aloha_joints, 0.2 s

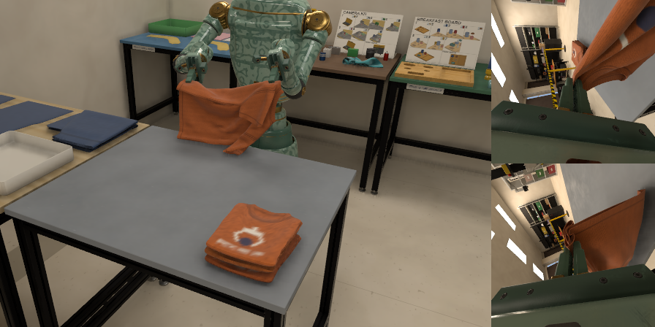R joints 55 19 -46 101 23 -68 -25, 674 -67 210, 91 27 -31, -32 1 -95, 4. L joints 45 -5 1 106 8 -82 -75, 683 266 264, 93 19 -31, -35 17 -92, 4. Torso joints 282. Base. Camera 2030 778 686, -81 -36 -45, -42 91 3
[0.790, -0.081, 0.018, 1.842, 0.145, -1.439, -1.302, 0.03, 0.962, 0.336, -0.798, 1.755, 0.407, -1.181, -0.439, 0.04, 0.282, 0.000, 0.000, 0.000]

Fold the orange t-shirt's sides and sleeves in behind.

[0.839, -0.125, 0.051, 1.831, 0.109, -1.492, -1.243, 0.00, 1.011, 0.326, -0.779, 1.757, 0.491, -1.253, -0.448, 0.03, 0.282, 0.000, 0.000, 0.000]
